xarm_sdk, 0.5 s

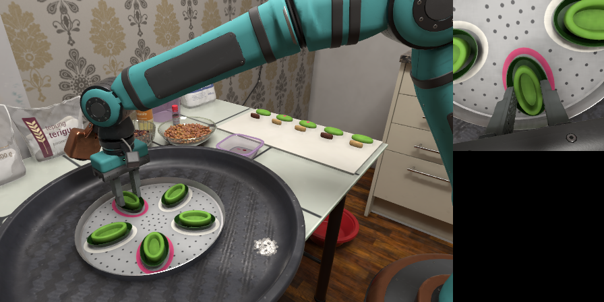R 828 294 35, 0 0 -100, 20 98 0, 32. Camera 343 678 449, 45 -76 -46, -87 -50 -2
arm.set_servo_cartesian([828.4, 294.0, 34.7, 179.9, -0.1, 168.6])
arm.set_gripper_position(245)

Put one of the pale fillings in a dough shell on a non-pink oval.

arm.set_servo_cartesian([828.5, 293.8, 43.5, 180.0, -0.1, 168.6])
arm.set_gripper_position(384)
